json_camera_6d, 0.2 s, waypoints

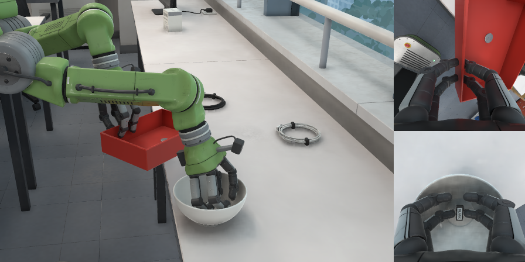R 52 153 938, 34 90 26, -37 38 -84, 17, tips 18 -19 130, 18 14 130, -18 16 131, -18 -16 131. L -172 -3 1098, 23 95 21, 73 -2 -68, 0, tips 18 6 146, 18 -8 145, -18 -8 145, -18 6 146. Camera 565, 1 -91 -42
{"right": {"position": [0.052, 0.153, 0.938], "rotation": [0.862, -0.190, -0.469, -0.374, 0.384, -0.844], "gripper": 0.017, "thumb": [0.018, -0.019, 0.130], "index": [0.018, 0.014, 0.130], "middle": [-0.018, 0.016, 0.131], "ring": [-0.018, -0.016, 0.131]}, "left": {"position": [-0.172, -0.003, 1.098], "rotation": [0.645, -0.310, 0.698, 0.729, -0.024, -0.685], "gripper": 0.000, "thumb": [0.018, 0.006, 0.146], "index": [0.018, -0.008, 0.145], "middle": [-0.018, -0.008, 0.145], "ring": [-0.018, 0.006, 0.146]}}

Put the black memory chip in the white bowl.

{"right": {"position": [0.052, 0.152, 0.938], "rotation": [0.862, -0.191, -0.469, -0.374, 0.384, -0.844], "gripper": 0.021, "thumb": [0.018, -0.019, 0.130], "index": [0.018, 0.019, 0.131], "middle": [-0.018, 0.018, 0.130], "ring": [-0.018, -0.018, 0.131]}, "left": {"position": [-0.172, -0.003, 1.097], "rotation": [0.646, -0.311, 0.698, 0.727, -0.028, -0.686], "gripper": 0.000, "thumb": [0.018, -0.020, 0.130], "index": [0.018, 0.027, 0.122], "middle": [-0.018, 0.027, 0.122], "ring": [-0.018, -0.030, 0.119]}}
